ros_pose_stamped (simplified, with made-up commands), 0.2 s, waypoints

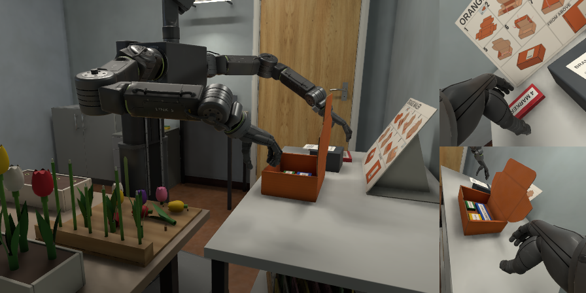R 539 -301 193, 0 25 -97, 70 70 17, 40, tips 13 13 105, 18 66 105, 3 66 105, -11 66 102, -23 68 91. L 615 386 136, 2 0 -100, -99 -14 -2, 72, tips 13 3 105, 17 -81 106, 3 -82 105, -11 -82 102, -23 -81 89. Base. Camera 819 -1019 413, -47 85 -23, 88 48 0
right_pose: {position: {x: 0.5392, y: -0.3011, z: 0.1933}, orientation: {x: -0.373, y: -0.919, z: -0.114, w: 0.047}}
right_gripper: {position: 0.0398}
right_thumb: {thumb_x: 0.0129, thumb_y: 0.0134, thumb_z: 0.1046}
right_index: {index_x: 0.0180, index_y: 0.0656, index_z: 0.1053}
right_middle: {middle_x: 0.0030, middle_y: 0.0659, middle_z: 0.1050}
right_ring: {ring_x: -0.0105, ring_y: 0.0660, ring_z: 0.1018}
right_little: {little_x: -0.0230, little_y: 0.0677, little_z: 0.0914}
left_pose: {position: {x: 0.6155, y: 0.3864, z: 0.1359}, orientation: {x: -0.754, y: 0.657, z: -0.006, w: 0.005}}
left_gripper: {position: 0.0722}
left_thumb: {thumb_x: 0.0128, thumb_y: 0.0031, thumb_z: 0.1046}
left_index: {index_x: 0.0173, index_y: -0.0815, index_z: 0.1056}
left_middle: {middle_x: 0.0032, middle_y: -0.0819, middle_z: 0.1051}
left_ring: {ring_x: -0.0110, ring_y: -0.0820, ring_z: 0.1022}
left_little: {little_x: -0.0234, little_y: -0.0811, little_z: 0.0893}
base: {forward: 0.0000, left: 0.0000, turn_left: 0.000}

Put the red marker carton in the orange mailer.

right_pose: {position: {x: 0.5392, y: -0.3013, z: 0.1935}, orientation: {x: -0.372, y: -0.920, z: -0.113, w: 0.047}}
right_gripper: {position: 0.0395}
right_thumb: {thumb_x: 0.0121, thumb_y: 0.0136, thumb_z: 0.1046}
right_middle: {middle_x: 0.0030, middle_y: 0.0660, middle_z: 0.1050}
right_little: {little_x: -0.0236, little_y: 0.0673, little_z: 0.0917}
left_pose: {position: {x: 0.6501, y: 0.4364, z: 0.0924}, orientation: {x: -0.775, y: 0.632, z: 0.001, w: -0.001}}
left_gripper: {position: 0.0734}
left_thumb: {thumb_x: 0.0128, thumb_y: 0.0036, thumb_z: 0.1046}
left_index: {index_x: 0.0172, index_y: -0.0816, index_z: 0.1056}
left_middle: {middle_x: 0.0033, middle_y: -0.0821, middle_z: 0.1051}
left_ring: {ring_x: -0.0110, ring_y: -0.0822, ring_z: 0.1022}
left_little: {little_x: -0.0235, little_y: -0.0823, little_z: 0.0890}
base: {forward: -0.0002, left: -0.0003, turn_left: 0.000}
